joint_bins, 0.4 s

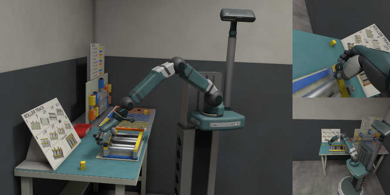R joints 80 48 83 9 -5, 189 -680 82, -5 -6 -100, 24 -97 5, 35, tips 15 22 125, 24 72 126, 7 72 125. Torso joints 645. Base. Camera 1680 -941 628, -94 30 -19, 29 96 4

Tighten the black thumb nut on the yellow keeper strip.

125 128 128 127 74 94 128 128 128 128 128 128 128 128 128 128 128 128 128
